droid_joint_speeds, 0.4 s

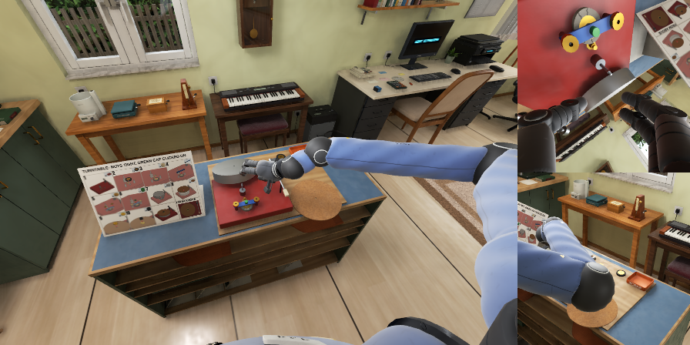R joints 67 50 -87 124 -36 -40 62, 744 -65 1039, 59 43 -68, 8 82 57, 56, tips 0 -40 177, 15 39 178, -15 39 178. Torso joints 863. Base. Head -7 46. Camera 137 -17 1680, 69 -8 -72, -12 -99 0

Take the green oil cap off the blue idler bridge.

[0.33, -0.11, -0.17, 0.05, -0.52, 0.25, -0.96, 0.63, 0.000, 0.000, 0.000, 0.000, 0.000, 0.000, 0.000, 0.000, 0.000, 0.000, 0.000, 0.000, 0.000, 0.00, 0.00]
